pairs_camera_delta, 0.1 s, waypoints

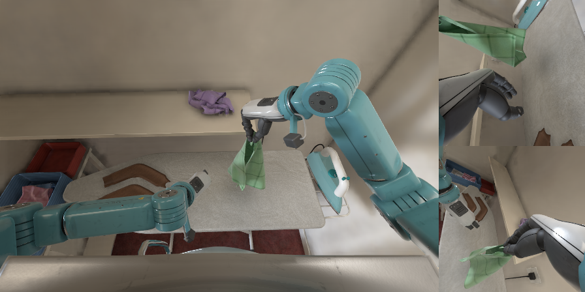R 85 -23 495, 0 58 81, -74 -54 39, 0, tips 15 41 125, 21 49 125, 8 48 126. L -84 129 626, -33 24 91, -71 57 -41, 30, tips 15 -24 125, 21 -69 125, 4 -70 125. Base. Head 0 54. Camera 1697, 0 -58 -81

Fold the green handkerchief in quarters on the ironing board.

R: position x=+1 y=+0 z=+0 rotation rx=+0.0 ry=+0.0 rz=+0.0 thumb thumb_x=+4 thumb_y=+33 thumb_z=-17 index index_x=-3 index_y=-20 index_z=-11 middle middle_x=-3 middle_y=-11 middle_z=-6 | L: position x=+23 y=+11 z=-11 rotation rx=-0.2 ry=-0.4 rz=-0.8 grip=-2 thumb thumb_x=+0 thumb_y=-1 thumb_z=+0 index index_x=+0 index_y=+1 index_z=+0 middle middle_x=+0 middle_y=+2 middle_z=+0 | base forward=+0 left=-1 turn_left=+0.0 | head pan=-0.2 tilt=+0.0
